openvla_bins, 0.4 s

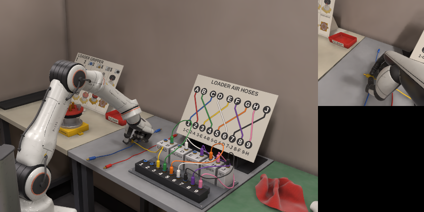R -135 175 1951, -33 78 53, 65 -22 72, 0, tips 24 52 154, 26 79 156, 9 62 93, -14 58 83, -30 58 75. Base. Camera 890, 2 -93 -36

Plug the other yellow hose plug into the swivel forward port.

152 73 85 147 143 91 0 129 133 125 129 123 124 128 130 126 128 129 127 128 129 126 128 128 128
